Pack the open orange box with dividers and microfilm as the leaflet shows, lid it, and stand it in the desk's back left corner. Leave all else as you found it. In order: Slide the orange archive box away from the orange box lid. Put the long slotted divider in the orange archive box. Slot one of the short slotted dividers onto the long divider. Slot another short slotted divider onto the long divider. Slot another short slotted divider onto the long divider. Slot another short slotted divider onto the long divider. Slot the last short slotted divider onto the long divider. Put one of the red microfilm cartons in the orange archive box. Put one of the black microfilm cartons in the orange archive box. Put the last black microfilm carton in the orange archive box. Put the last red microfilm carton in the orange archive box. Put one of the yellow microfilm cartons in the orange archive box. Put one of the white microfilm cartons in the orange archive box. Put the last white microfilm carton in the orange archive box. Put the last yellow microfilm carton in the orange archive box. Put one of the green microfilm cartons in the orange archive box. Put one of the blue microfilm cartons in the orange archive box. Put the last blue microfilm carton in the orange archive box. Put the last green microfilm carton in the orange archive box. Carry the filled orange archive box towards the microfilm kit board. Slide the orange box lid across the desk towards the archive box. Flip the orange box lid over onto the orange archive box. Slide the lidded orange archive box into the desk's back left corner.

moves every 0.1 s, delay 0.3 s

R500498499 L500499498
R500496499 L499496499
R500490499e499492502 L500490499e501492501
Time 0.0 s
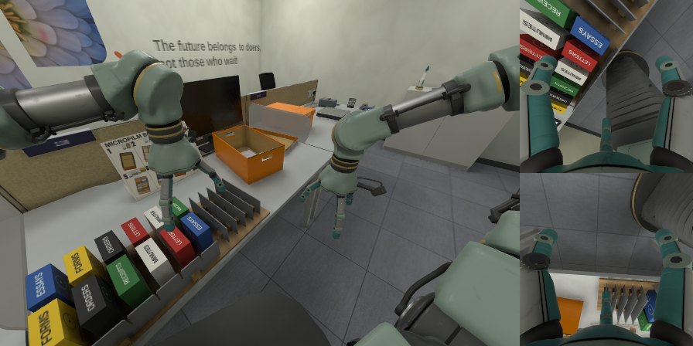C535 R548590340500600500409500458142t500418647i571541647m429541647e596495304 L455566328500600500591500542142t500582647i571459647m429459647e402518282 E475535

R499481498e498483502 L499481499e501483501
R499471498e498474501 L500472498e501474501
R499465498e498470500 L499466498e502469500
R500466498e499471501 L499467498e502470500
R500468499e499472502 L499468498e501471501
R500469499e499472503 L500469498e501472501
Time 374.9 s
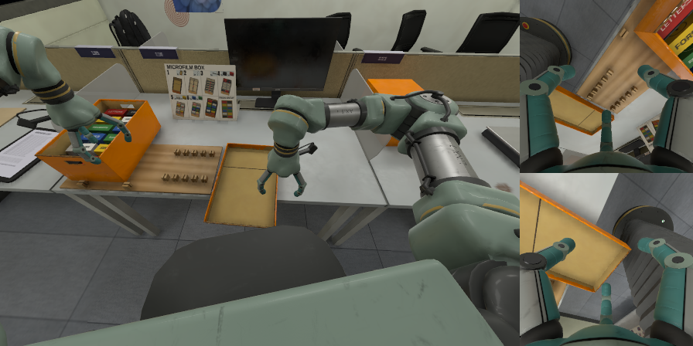C553 R513609330500600500492500400100t500442647i550529646m450529647e584552332 L382586349500600501411500545100t500558647i550471646m450471646e368540280 E490552

R532492508508484508500 L550499497513522498500
R532492508508484509500 L550499497513523498500
R532492509508484509500 L550500497513523497500
R532492509508483509500 L551500497514523497500
R532492509509483509500 L551500496514523497500
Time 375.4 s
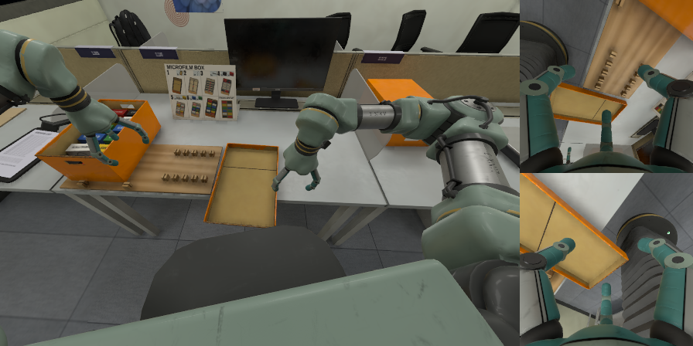C552 R522607333489599508509509401100t500442647i550529646m450529647e599551324 L398587349504599515424493565100t500558647i550471646m450471646e366544278 E490552

R532492508509483509500 L550500497514523497500
R532492508509484509500 L550500497514523497500
R532492508508484509500 L549500497514523497500
R532492509508484509500 L549500497514523498500
R531492509508484509500 L549500497514523498500
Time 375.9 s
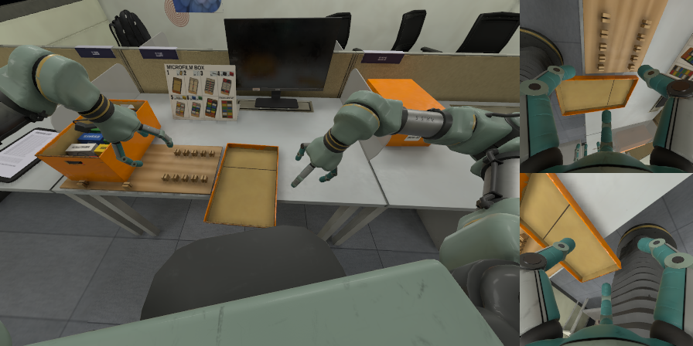C552 R534604337475596515529522407100t500442647i550529646m450529647e617551309 L417587348513595530446482582100t500558647i550471646m450471646e366549278 E490552

R531492509509484509500 L550500497514523498500
R531492509509483509500 L549500498514523497500
R531492509509483509500 L549501498513523497500
R531492510508483509500 L549500498513523497500
R531492510508484509500 L549500497513523498500
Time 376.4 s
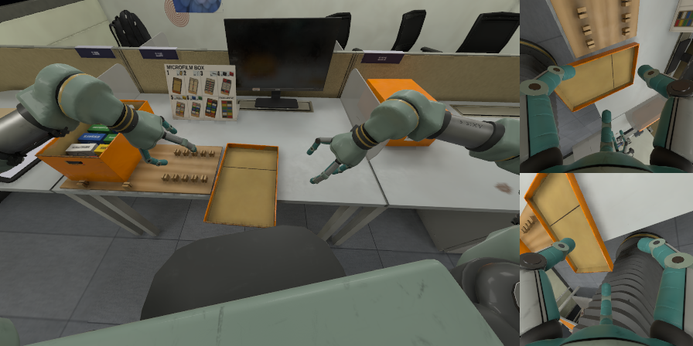C552 R545601341460590518544536418100t500442647i550529646m450529647e629551293 L436587348526588540472467590100t500558647i550471646m450471646e368554281 E490552

R531492510509484509500 L549500498514523498500
R531492509509484509500 L549501497514523498500
R531492509509483509500 L548501498514523497500
R531492509509483509500 L548500498514523497500
R530491510509483509500 L548500498514523497500
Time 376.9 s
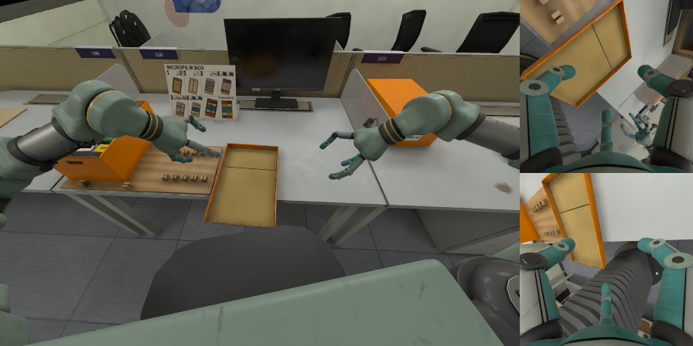C552 R557599345446582517556550434100t500442647i550529646m450529647e635550281 L455588348542579544499452588100t500558647i550471646m450471646e373560287 E490552

R530491510509483509500 L548500498514523497500
R530491510509484509500 L548501498514523498500
R530491509509484509500 L548501499514522498500
R530492509509483509500 L548500499514522498500
R530492509509483509500 L549500498514523497500
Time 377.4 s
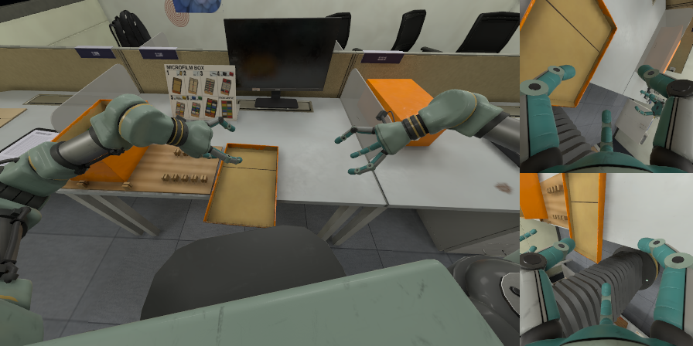C552 R568596349433574513561564453100t500442647i550529646m450529647e636549276 L475588348558570543522437574100t500558647i550471646m450471646e380566293 E490552

R530492510509483509500 L549500498514523497500
R529492510509483509500 L549500498514523497500
R529491510509483509500 L548500499514523498500
R529491510508483509500 L548500499513523498500
R529491509508484508500 L549500499513523498500
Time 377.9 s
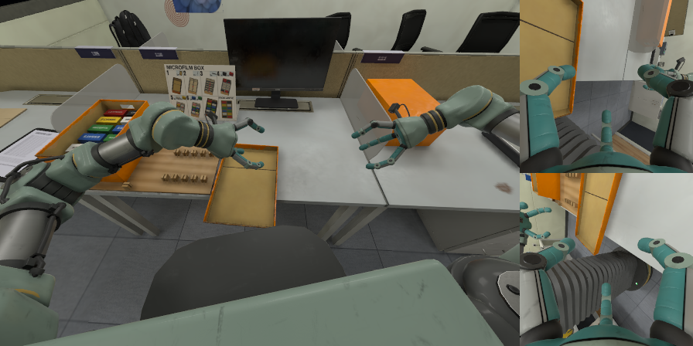C552 R580593352423564505561575475100t500442647i550529646m450529647e635551279 L494588347571561535539424552100t500558647i550471646m450471646e390572300 E490552

R528492509508485508500 L548500499513522497500
R525493508508486508500 L544500499513520497500
R522493507507487507500 L537499499511517498500
R514494504505491505500 L525499498508512498500
R507494502
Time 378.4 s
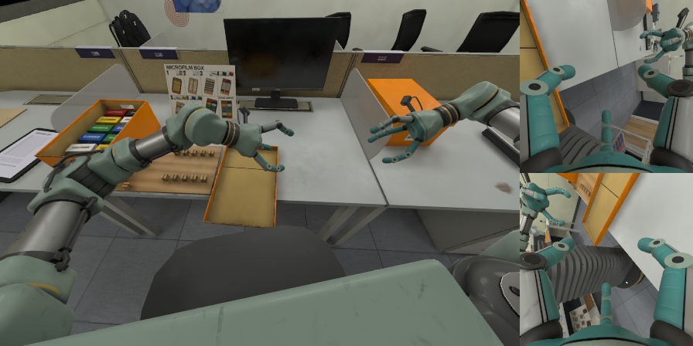C553 R592590356417555494555583496100t500442647i550529646m450529647e630553290 L513589347582554521549416524100t500558647i550471646m450471646e402574306 E490552

hold
hold
R498498498500499500500 L499499498500500500500
hold
R498499498
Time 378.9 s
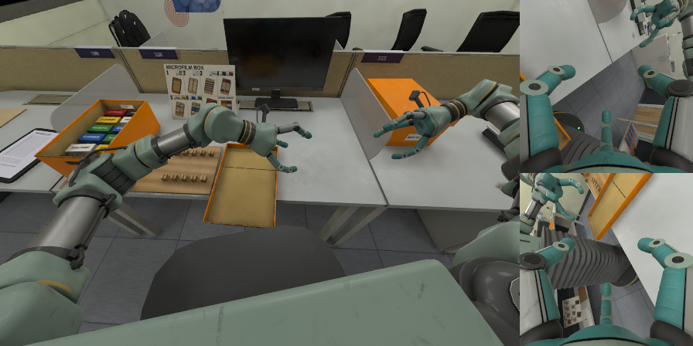C553 R598589358414550487549587507100t500442647i550529646m450529647e624553299 L523589346586550513549413508100t500558647i550471646m450471646e410575309 E490552

hold
hold
hold
R497498497
R496498497 L498498499
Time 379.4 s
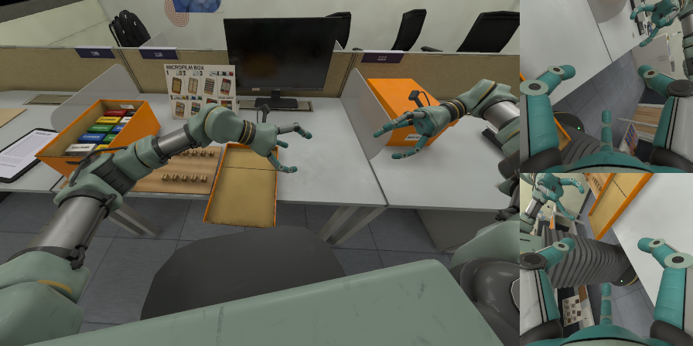C553 R598589358414550487549587508100t500442647i550529646m450529647e624553299 L523589346585550513550413508100t500558647i550471646m450471646e410575309 E490552

R496498497
hold
R498498497
hold
hold
hold
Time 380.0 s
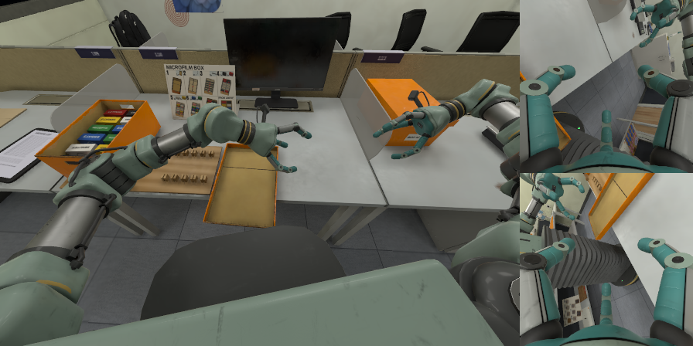C553 R597589358414550487549587508100t500442647i550529646m450529647e624553299 L523589347585550513550413508100t500558647i550471646m450471646e410575310 E490552

Le497490502
Le495476505
L499498498e492462507
Le493454508
Le496451508
Le499452507
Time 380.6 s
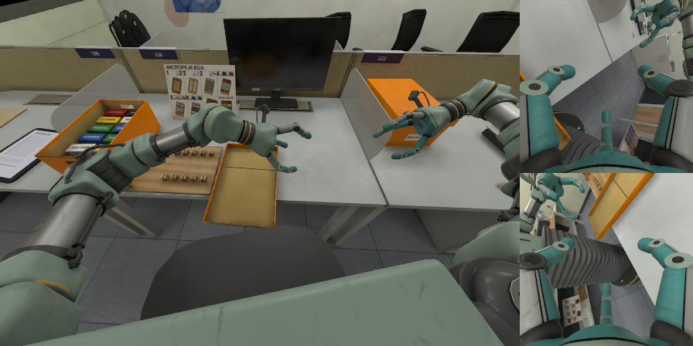C553 R597589358414550487549587508100t500442647i550529646m450529647e624553299 L523589347586550513550413508100t500558647i550471646m450471646e409573310 E490552

Le502453506
R498498498 Le504454505
Re497500503 Le507456504
Le509459503
Le510464502
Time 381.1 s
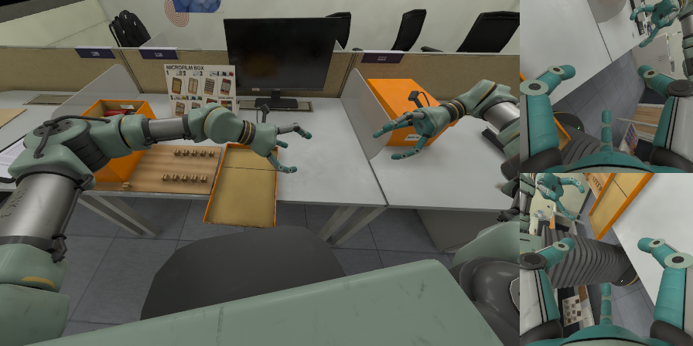C553 R597589358414550487549587508100t500442647i550529646m450529647e624553299 L523589346586550513549413508100t500558647i550471646m450471646e407555312 E490552

Le512470502
Le510476501
hold
hold
hold
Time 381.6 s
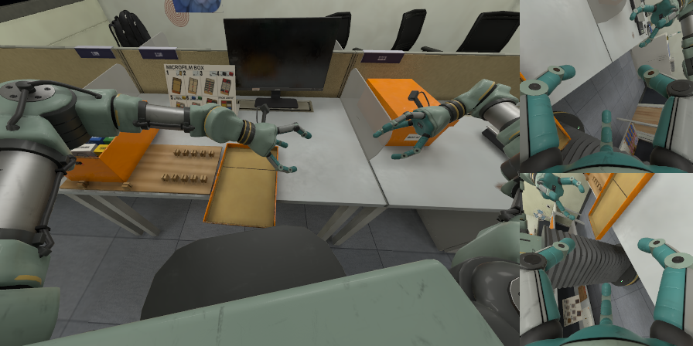C553 R597589358414550487549587508100t500442647i550529646m450529647e624553299 L523589346586550513549413508100t500558647i550471646m450471646e409538313 E490552

hold
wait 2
B500503499
B501511496
B502521492
B504532488
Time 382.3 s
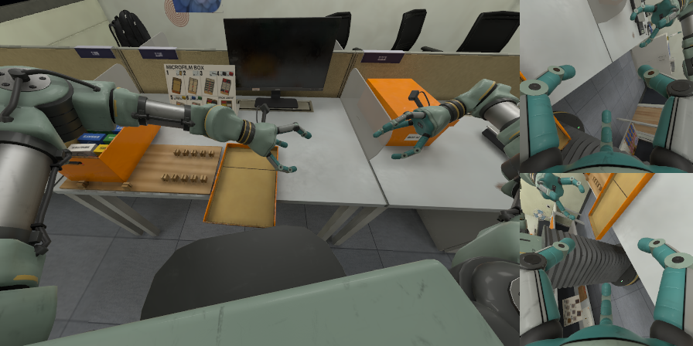C553 R597588358414550487549587508100t500442647i550529646m450529647e624553299 L523589347585550513550413508100t500558647i550471646m450471646e411534313 E490552

B505542485
B506551482
B507558479
B508564476
B509568474
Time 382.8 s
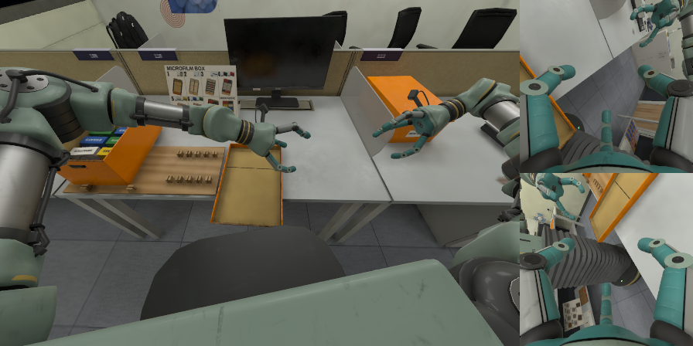C553 R596588358414550487549587508100t500442647i550529646m450529647e623553298 L521589346585550513550414508100t500558647i550471646m450471646e409534313 E490552

B509571474
B509572474
B509572474
B509571474
B508568475
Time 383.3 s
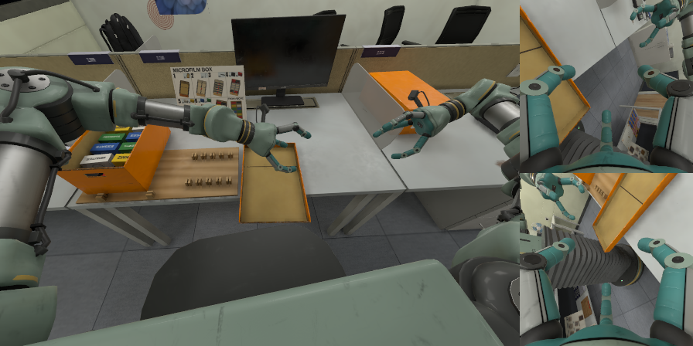C552 R597588358414550487549587508100t500442647i550529646m450529647e624553299 L522589347585550513550413508100t500558647i550471646m450471646e410534314 E490552

B508562477
B507555479
B506547482
B504539486
B503529490
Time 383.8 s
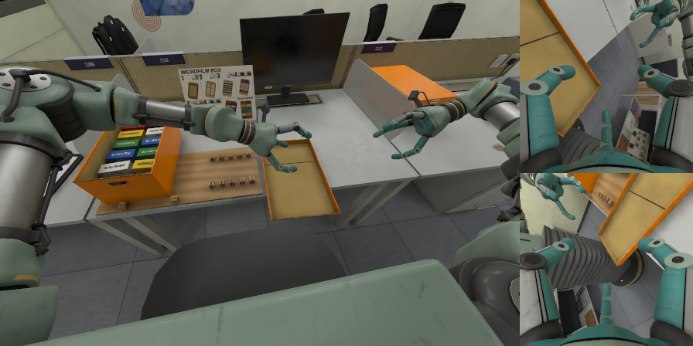C552 R598588358414550487549587508100t500442647i550529646m450529647e625553299 L523589347586550513549413508100t500558647i550471646m450471646e412534314 E490552

B502518493
B502508497
B506503500
B514502501
B525504500
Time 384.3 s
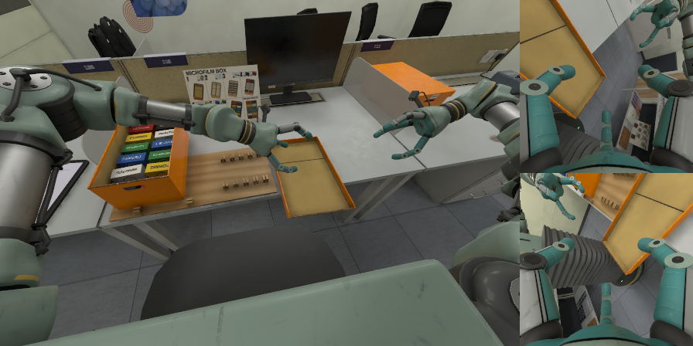C552 R598588358414550487550587508100t500442647i550529646m450529647e626553299 L523589347586550513549413508100t500558647i550471646m450471646e413534314 E490552

B535506500
B543508501
B548508501
B551509501
B551509501
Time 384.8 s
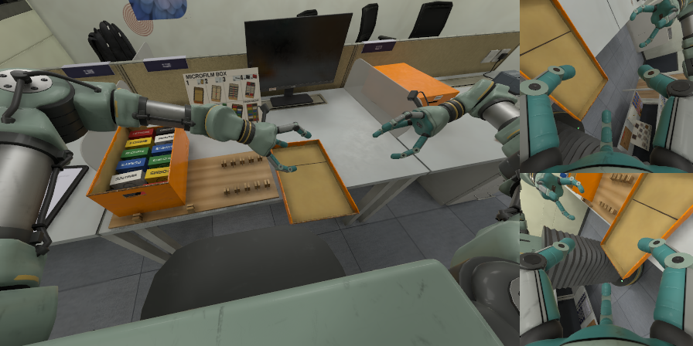C552 R597589359414550487549587508100t500442647i550529646m450529647e623553301 L522588348585550514550414508100t500558647i550471646m450471646e410535315 E490552

B548509501
B543507501
B537506500
B528505500
B517503500
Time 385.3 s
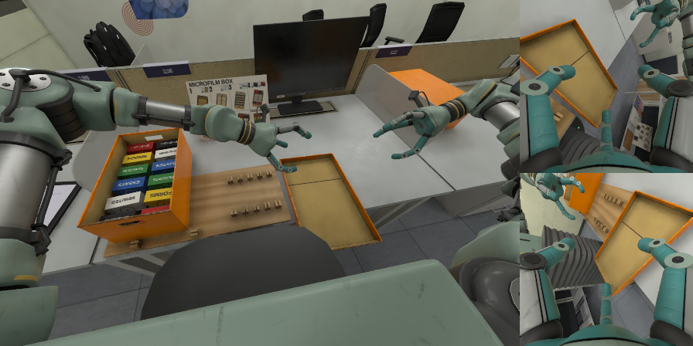C553 R597589358414550487549587507100t500442647i550529646m450529647e624553298 L523589346585550513550414508100t500558647i550471646m450471646e411534313 E490552

hold
hold
hold
hold
hold
